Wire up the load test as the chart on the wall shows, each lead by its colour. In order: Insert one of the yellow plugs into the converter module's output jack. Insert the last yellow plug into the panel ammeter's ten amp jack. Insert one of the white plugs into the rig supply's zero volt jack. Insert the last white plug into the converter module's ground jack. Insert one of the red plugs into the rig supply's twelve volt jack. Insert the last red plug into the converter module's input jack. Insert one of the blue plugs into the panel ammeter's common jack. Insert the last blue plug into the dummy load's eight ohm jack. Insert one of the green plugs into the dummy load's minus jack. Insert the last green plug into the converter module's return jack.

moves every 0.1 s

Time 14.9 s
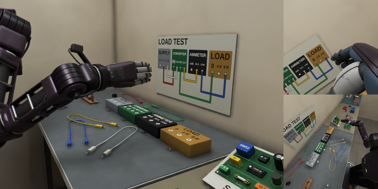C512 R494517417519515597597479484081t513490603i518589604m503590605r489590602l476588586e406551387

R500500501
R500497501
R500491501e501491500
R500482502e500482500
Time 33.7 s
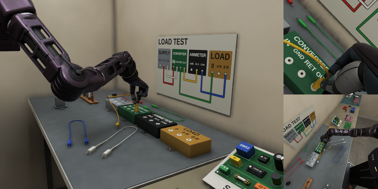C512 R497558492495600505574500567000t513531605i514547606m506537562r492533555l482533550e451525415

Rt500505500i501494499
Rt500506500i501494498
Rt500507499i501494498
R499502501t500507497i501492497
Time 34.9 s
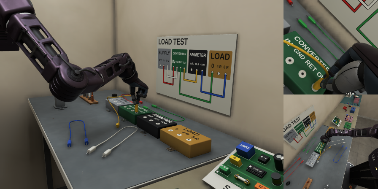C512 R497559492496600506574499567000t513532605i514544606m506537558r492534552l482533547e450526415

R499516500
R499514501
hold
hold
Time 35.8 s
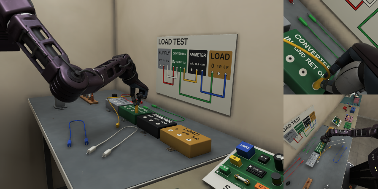C512 R497560492495600505574500567001t513529604i514549606m506537560r492534553l482533548e450526415

Rt500491500i499510499r500500502l500500501
Rt500496500i499504500l500500501
Rt500499500
Ri500499500l500500501
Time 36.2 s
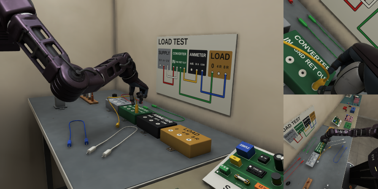C512 R497559492495600505574500567014t513521605i513558606m506537562r492534555l482532550e451526415

hold
R499493500501500498500
R498481500502500496500
R498471500504500493500
R498465500507500489500
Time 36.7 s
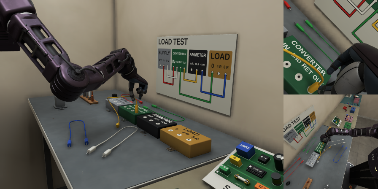C512 R497554492498600507574496567013t513521605i513557605m506537562r492534555l482532550e451525414

R498467499508500487500
R497474499507500489500
R498483500505500492500
hold
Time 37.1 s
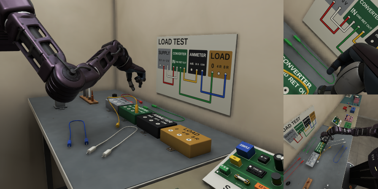C512 R496542492515597518572477565013t513521605i513557605m506537562r492534555l482532550e449525409

hold
hold
hold
hold
B503506507
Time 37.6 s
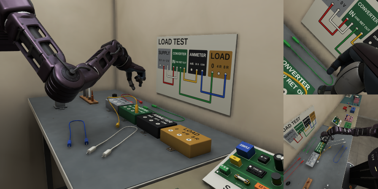C512 R497541492516597518572476565013t513521605i513557605m506537562r492534555l482532550e449525409

B507516518
B512528532
B516539544
B520549555
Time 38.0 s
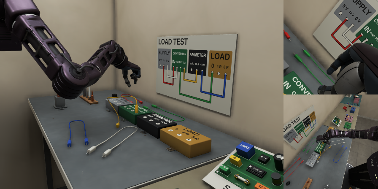C512 R491541508514597520568476570013t513521605i513557605m506537562r492534555l482532550e449525427

B522555561
B523559566
B523562569
B523561569
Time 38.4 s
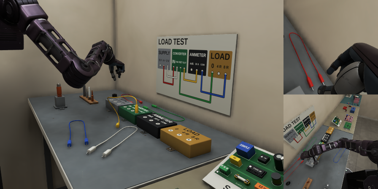C512 R469541555510597521554476581013t513521605i513557605m506537562r492534555l482532550e442525468

B523559567
B521553560
B518547552
B515537542
